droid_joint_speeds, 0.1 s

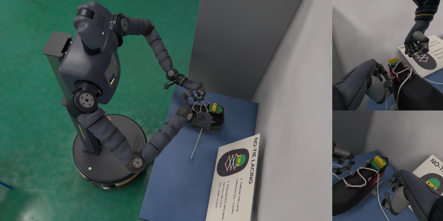R joints 57 27 -69 97 38 -65 49, 578 -21 143, -1 13 -99, 94 33 3, 4, tips 17 33 106, 18 61 108, 6 43 74, -10 40 66, -21 39 60. L joints 20 46 -59 103 -73 -28 133, 556 125 113, 66 -46 -60, -65 6 -76, 0, tips 18 -37 106, 19 -52 108, 6 -44 67, -10 -42 60, -21 -40 54. Torso joints 758. Base. Camera 519 -818 1637, -8 48 -87, 97 23 4

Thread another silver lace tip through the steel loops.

[-0.05, -0.12, -0.06, 0.16, -0.47, -0.31, 0.45, 0.96, 0.000, 0.000, 0.000, 0.000, 0.000, 0.000, 0.000, 0.000, 0.000, 0.000, 0.000, 0.000, 0.000, 0.000, 0.000, 0.00, 0.01, 0.00, 0.00, -0.01, 0.00, 0.02, 1.00, 0.000, 0.000, 0.000, 0.000, 0.000, 0.000, 0.000, 0.000, 0.000, 0.000, 0.000, 0.000, 0.000, 0.000, 0.000, 0.000, 0.000, 0.000, 0.00]
